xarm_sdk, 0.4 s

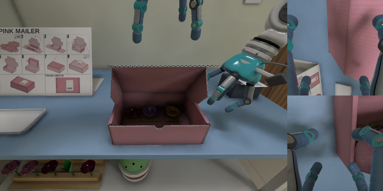R 452 -205 102, 1 40 -92, 74 61 27, 66, tips 0 -40 123, 39 0 123, 0 39 123, -40 0 123. L 448 -39 284, 27 -5 -96, -68 -71 -16, 126, tips 0 71 123, 71 0 123, 0 -71 123, -71 0 123. Base. Head 0 32. Camera 166 -1 292, 85 0 -53, 0 -100 0
right.set_servo_cartesian([452.4, -205.3, 102.2, 163.5, -16.9, 134.5])
right.set_gripper_position(444)
right.move_thumb(0.0, -39.9, 123.5)
right.move_index(39.4, 0.0, 123.1)
right.move_middle(0.0, 39.4, 123.2)
right.move_ring(-39.6, 0.0, 123.2)
left.set_servo_cartesian([447.6, -39.3, 283.8, -170.7, -12.9, -46.0])
left.set_gripper_position(850)
left.move_thumb(0.0, 71.0, 123.0)
left.move_index(70.8, 0.0, 123.4)
left.move_middle(0.0, -70.9, 123.2)
left.move_ring(-70.8, 0.0, 123.4)
base.move(0.0, 0.0, 0.0)
head.move(0.0, 31.9)

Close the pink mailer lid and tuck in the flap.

right.set_servo_cartesian([452.4, -204.8, 101.3, 163.4, -16.9, 134.5])
right.set_gripper_position(445)
right.move_thumb(0.0, -39.5, 123.7)
right.move_index(39.8, 0.0, 123.2)
right.move_middle(0.0, 38.8, 123.2)
right.move_ring(-39.3, 0.0, 123.2)
left.set_servo_cartesian([456.4, -48.8, 285.1, -168.3, -11.1, -48.2])
left.move_thumb(0.0, 71.2, 123.5)
left.move_index(70.7, 0.0, 123.5)
left.move_middle(0.0, -70.8, 123.3)
left.move_ring(-70.7, 0.0, 123.5)
base.move(0.1, 0.0, 0.0)
